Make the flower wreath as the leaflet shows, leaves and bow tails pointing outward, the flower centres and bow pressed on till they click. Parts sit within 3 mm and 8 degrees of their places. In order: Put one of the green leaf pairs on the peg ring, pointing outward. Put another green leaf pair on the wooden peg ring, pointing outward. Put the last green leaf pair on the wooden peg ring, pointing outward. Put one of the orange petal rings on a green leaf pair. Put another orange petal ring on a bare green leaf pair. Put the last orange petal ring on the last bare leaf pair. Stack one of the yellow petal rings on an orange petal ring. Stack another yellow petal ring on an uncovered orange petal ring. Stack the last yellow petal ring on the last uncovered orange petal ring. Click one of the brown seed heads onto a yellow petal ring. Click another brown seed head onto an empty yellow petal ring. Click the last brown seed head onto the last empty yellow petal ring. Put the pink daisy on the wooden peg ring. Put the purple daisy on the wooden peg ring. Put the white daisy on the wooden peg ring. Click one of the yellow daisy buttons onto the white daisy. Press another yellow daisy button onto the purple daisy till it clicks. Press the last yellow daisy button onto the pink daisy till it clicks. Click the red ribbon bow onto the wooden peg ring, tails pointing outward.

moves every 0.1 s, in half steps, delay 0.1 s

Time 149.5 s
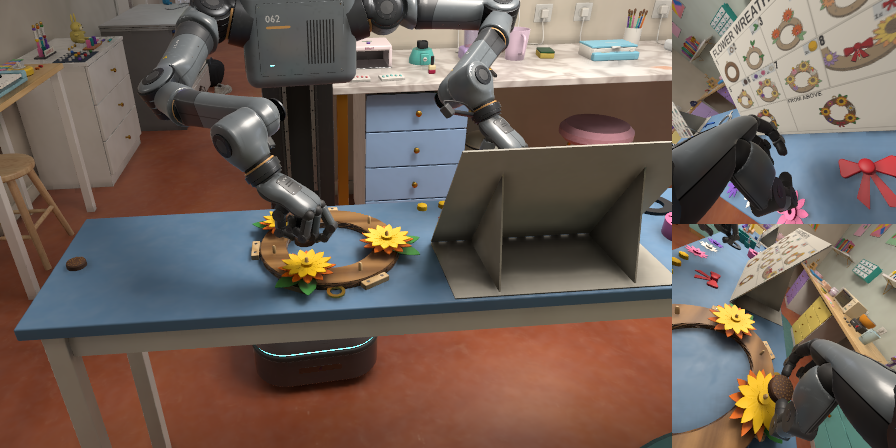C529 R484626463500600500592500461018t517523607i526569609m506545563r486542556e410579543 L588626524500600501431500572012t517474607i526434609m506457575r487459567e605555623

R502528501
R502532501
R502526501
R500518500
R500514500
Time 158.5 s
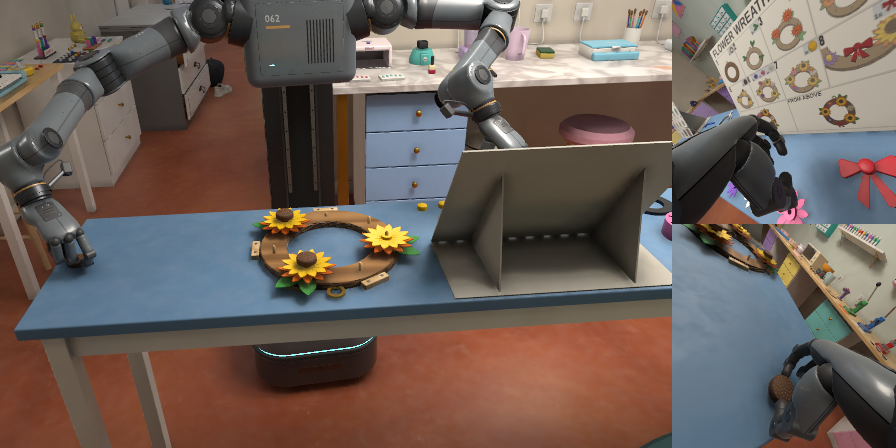C529 R370644480499600500575500434019t517522608i526569609m506545564r487541557e362576579 L588626523500600501431500572012t517474607i526434609m506457575r487459567e605555623

R575464503
R595472503e491484508
R605480503500500497500e496486499
R603484502e501496496
R602486504
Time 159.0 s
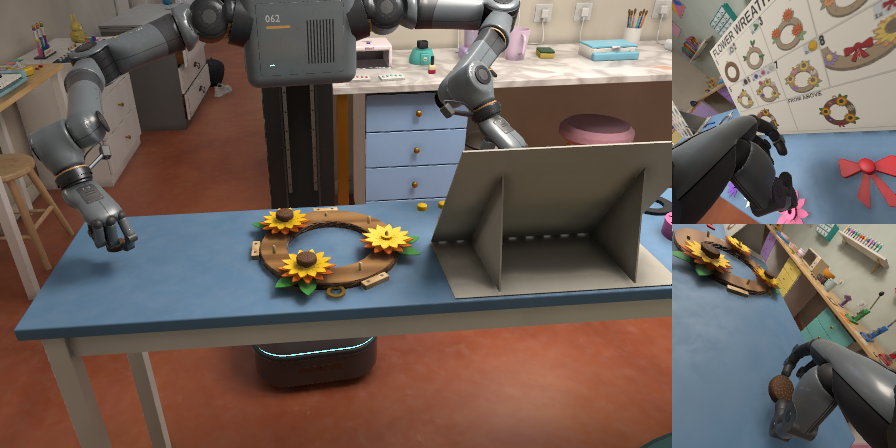C529 R397636481499600500575500434019t517522608i526569609m506545563r487542557e360572581 L588626524500600501431500572012t517474607i526434609m506457575r487459567e605555623

R604486505
R605486503
R605488503
R605488503
R602488504
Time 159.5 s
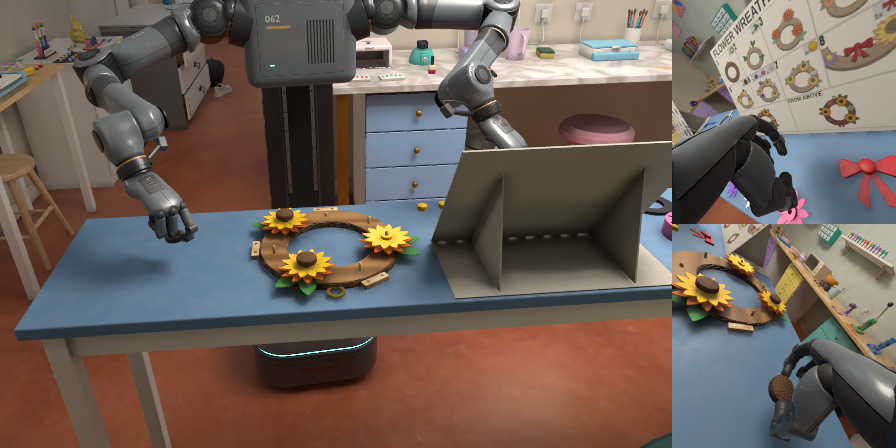C529 R425632482499600500575501434019t517522608i526569609m506545563r487542557e364576575 L588626524500600501431500572012t517474607i526434609m506457575r487459567e605555623

R604488505498498499500
R604488505
R605486503
R605486503
R602488504
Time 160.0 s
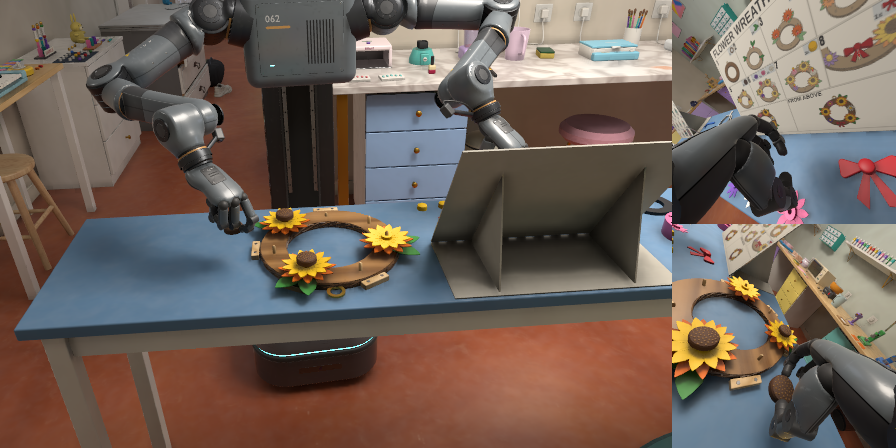C529 R451629483500600500576500435019t517522608i526569609m506545563r487542557e372582567 L588626524500600501431500572012t517474607i526434609m506457575r487459567e605555623

R602488504
R602488504e558512459
R602488504e563508459
R604488505e568508463
R604488505
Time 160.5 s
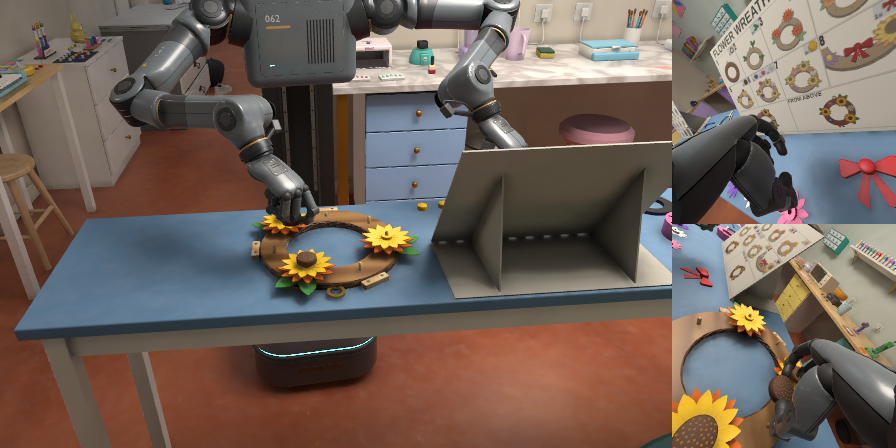C529 R479626484499600500576501434019t517522608i526569609m506545563r487542557e389587556 L588626524500600501431500572012t517474607i526434609m506457575r487459567e605555623

R604488505
R602488504
R602490504
R602492504
R592498504498500499500
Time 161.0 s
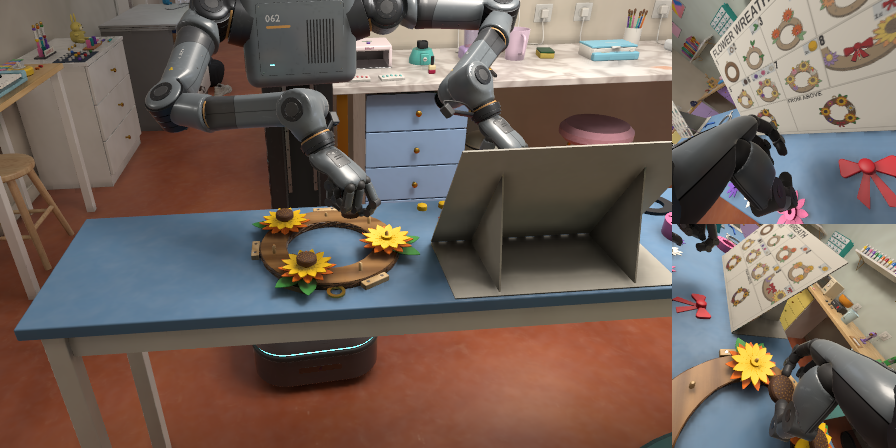C529 R508623485499600500576501434019t517522608i526569609m506545563r487542557e411587547 L588626524500600501431500572012t517474607i526434609m506457575r487459567e605555623

R576504505
R550510503
R524512501
R510508500
hold
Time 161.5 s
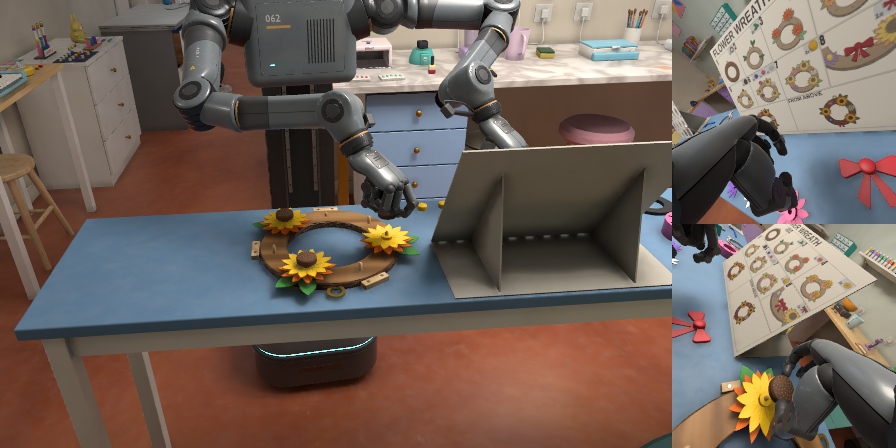C529 R523625486499600500575500434019t517522608i526569609m506545563r487542557e426586545 L588626524500600501431500572012t517474607i526434609m506457575r487459567e605555623

hold
hold
R497510498
R497520498
R497528498
R498530499
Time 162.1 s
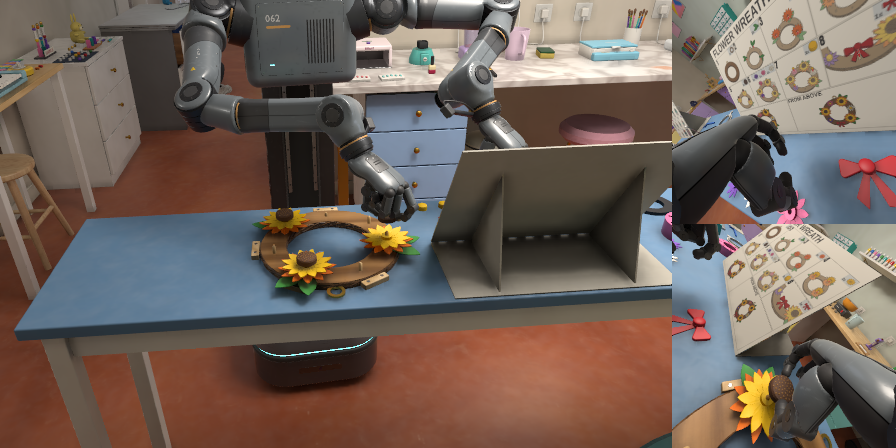C529 R523628486500600500575500434019t517522608i526569609m506545563r487542557e427587546 L588626524500600501431500572012t517474607i526434609m506457575r487459567e605555623

R500528500
R500522500
R499516502
R499510502
R500510500
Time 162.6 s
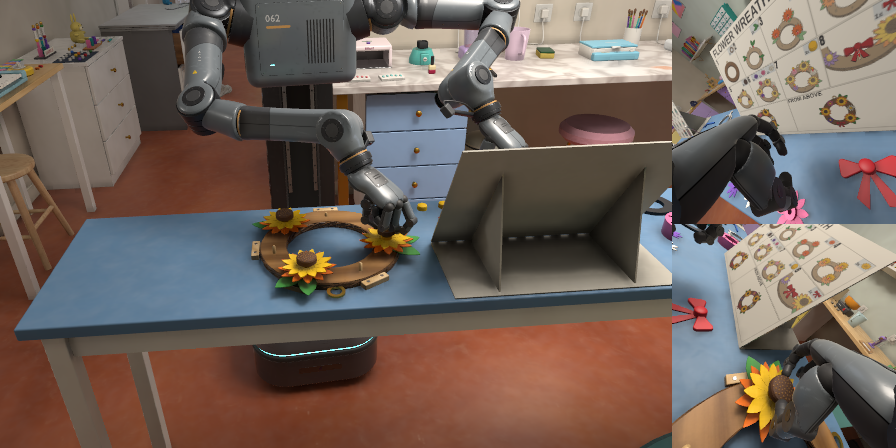C529 R523635486500600500575500434019t517522608i526569609m506545563r487542557e427590547 L588626524500600501431500572012t517474607i526434609m506457575r487459567e605555623

R500510500
hold
hold
R498508499t502512496i499489496
R498512499t503515495i499486495e500498497
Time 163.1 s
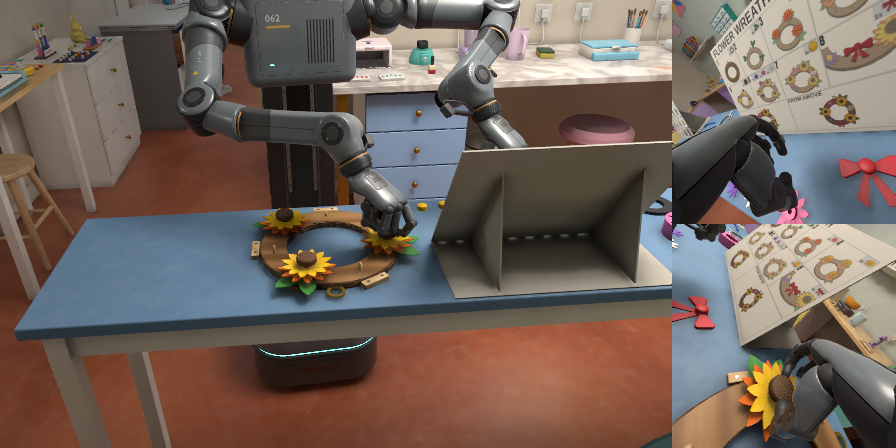C529 R523636486500600500575500434019t517522608i526569609m506545563r487542557e427590547 L588626524500600501431500572012t517474607i526434609m506457575r487459567e605555623

R498516499i499486494r500501500
R498520499
R500522497
R500524497
hold
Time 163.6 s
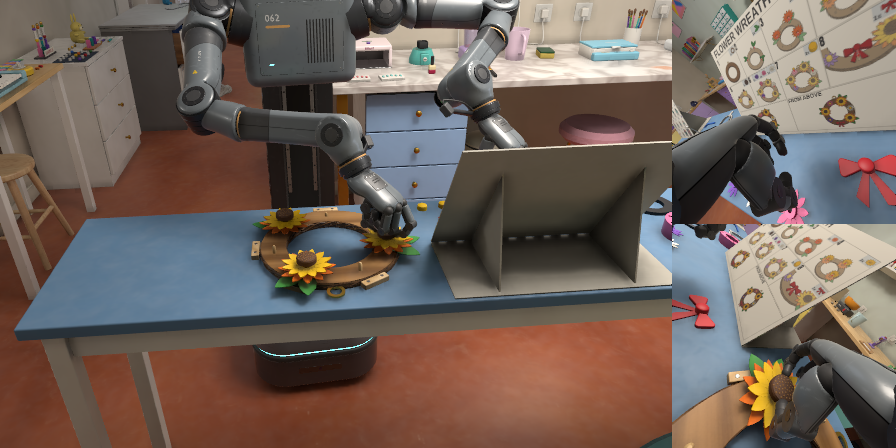C529 R523636486500600499575499434019t517522607i526570609m506545563r486543557e427590547 L588626524500600500431500572012t517474607i526434609m506457575r487459567e605555623

hold
hold
hold
Le500510500
Le498530506
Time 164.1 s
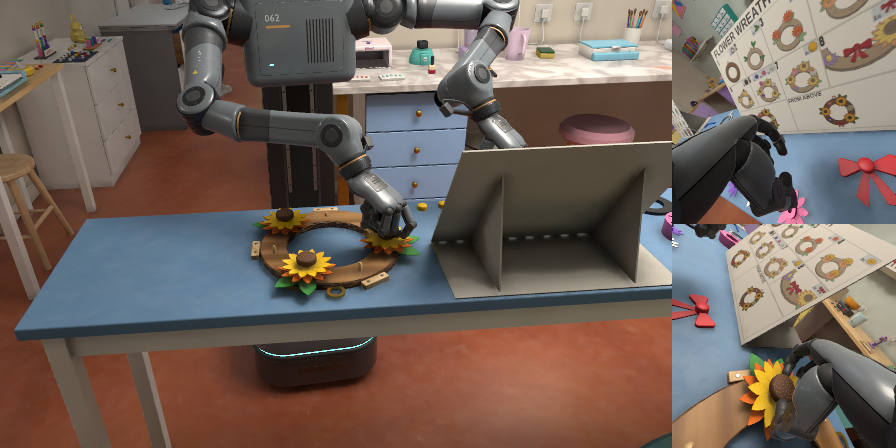C529 R523637486500600499576499434019t517522607i526570608m506545563r486543557e427590547 L588626524500600500431500572012t517474607i526434609m506457575r487459567e605555623

Le497542510
Le494550511
Le492558511
Le489560512
Le491542508
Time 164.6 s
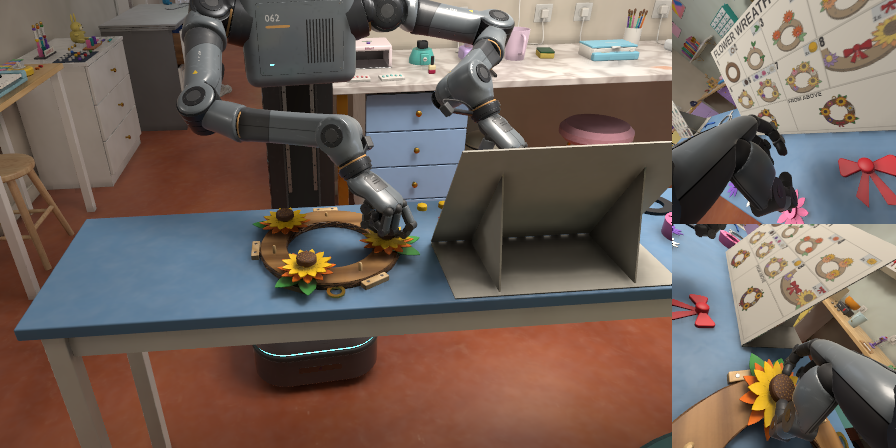C529 R523637486500600499576499434019t517522607i526570608m506545563r486543557e427590547 L588626524500600500431500572012t517474607i526434609m506457575r487459567e604570627

L502504497
hold
hold
R498512499
R498504499t501511498i499488496
Rt501504499i500496499
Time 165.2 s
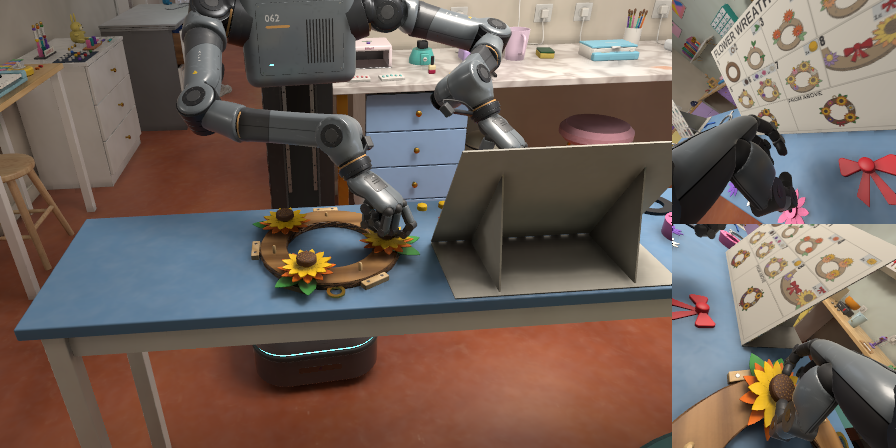C529 R523637486500600499576500434019t517522607i526570609m506545563r486543557e427590547 L588626524500600500431500572012t517474607i526434609m506457575r487459567e603572627

R498504499t500499500i500501500
hold
Rt500497500i500502500
Rt500497500i500502500
Rt500495500i500504500
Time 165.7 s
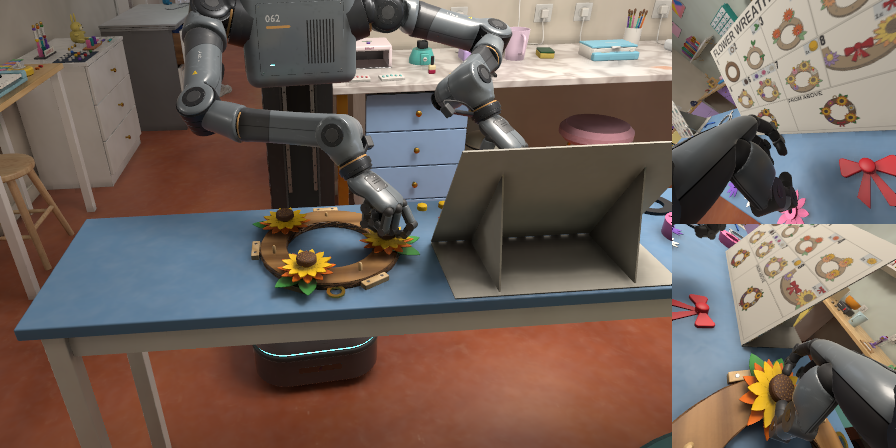C529 R523637486500600500575500434021t516521607i526572609m506545563r486543557e427590547 L588626524500600500431500572012t517474607i526434609m506457575r487459567e603572627

Rt500497500m500500501
Rm500499505r500498504
Rt501500500i500501500m500498507r500497507
R502498501m500499507r500498507 L500498500
R500490500m500500506r500499505 L500492500
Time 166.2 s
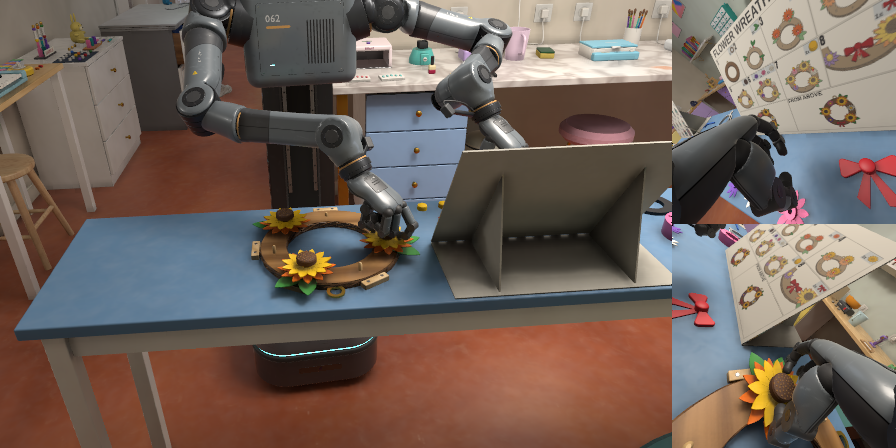C529 R523637486500600500575500434026t517517607i527575609m506544568r487541560e427590547 L588626524500600501431500572012t517474607i526434609m506457575r487459567e603572627

R496480502500502500500r500500503 L502486504500498500500
R476470505500510500500m500500503r500500502 L507496520500496500500
R451464509500518500500 L515514536500494500500
R425468514500524500500r500500501 L520532547500494500500
R408478516500530500500 L522546551500492500500
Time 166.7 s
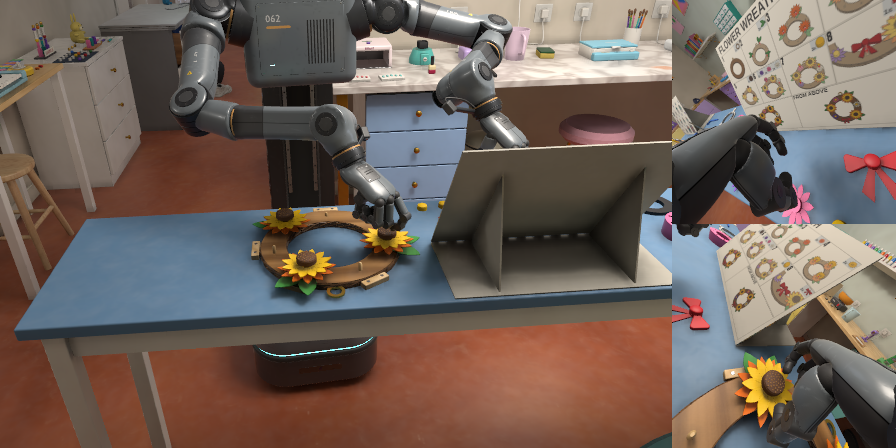C529 R517631486500600500570500429026t517517607i527576609m506543575r487540566e421590547 L590626528500600500429500570012t517474607i526434609m506457575r487459567e604569631

R398488516500532500500e421514526 L519550542500494500500
R398492516502532501500e420510530 L514548531500494500500
R398494516503532500500 L508538516
R398496516502532501500 L502526507
R395496517502532501500 L500512503501498498500
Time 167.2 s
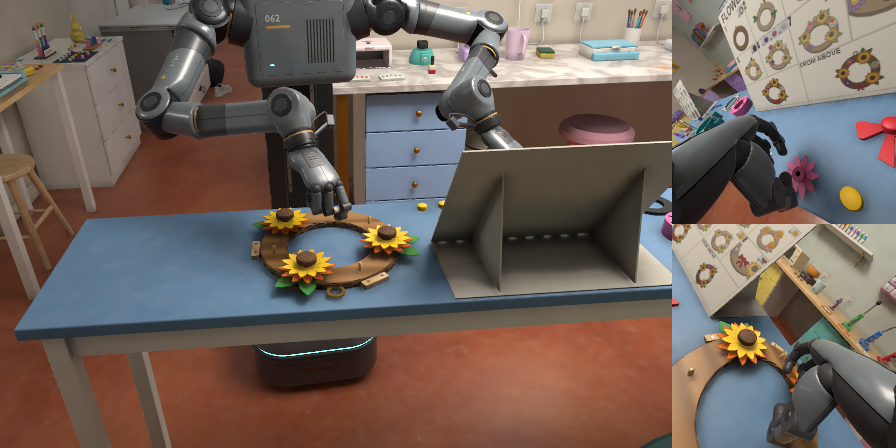C529 R488627491500600499544499410026t517517607i527576609m506543575r487540567e396595557 L594639538500600500425499566012t517474607i526434609m506457575r487459567e603570639

R397494518500532500500 L500502500
R397494518500532500500 L498498499500500500500
R397496518502532501500e439492545
R398496516502532501500e442486544 L500500500
R398494516502532501500
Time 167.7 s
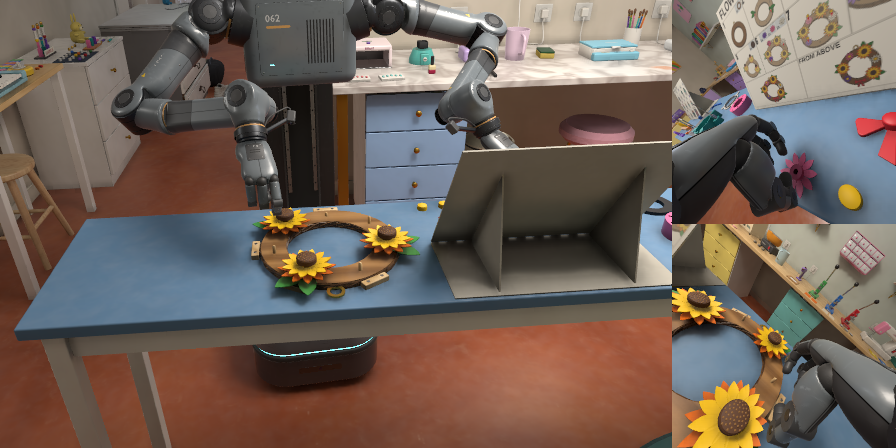C529 R459625496500600499515499401026t517517607i527576609m506543575r487540567e379594570 L594639538500600501425500566012t517474607i526434609m506457575r487459567e603570639

R395494517502534501500
R398496516502532501500
R398496516502532501500
R397496518500532500500
R397498518500532500500e459474555
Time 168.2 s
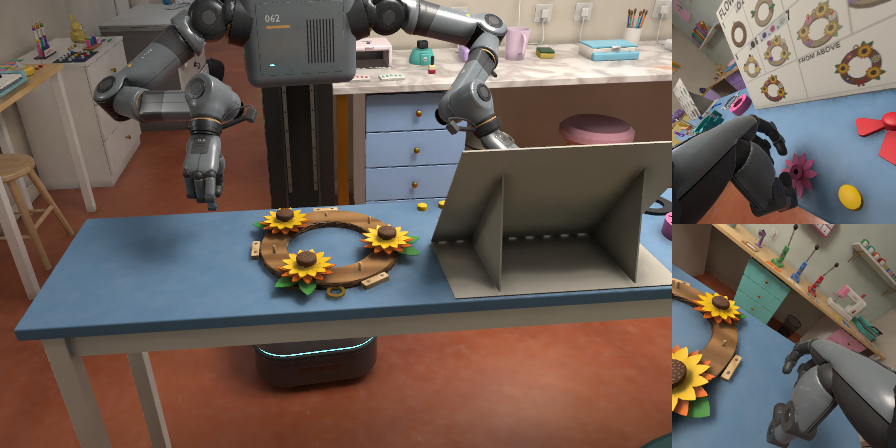C529 R434623500500600500487500401026t517517607i527576609m506543575r487540567e368591583 L594639538500600501425500566012t517474607i526434609m506457575r487459567e603570639

R400500517502532501500e465472551
R409504515502530501500
R423510513502524501500
R448516509502518501500
R472516504500512500500
